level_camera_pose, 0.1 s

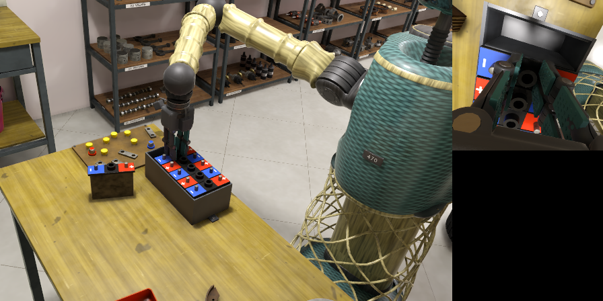R -72 725 1024, 0 100 0, 78 0 63, 25. Base. Camera 835, 6 57 82, 99 -11 0
R482681506500600500578500563025 B500500500

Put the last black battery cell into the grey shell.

R482678506
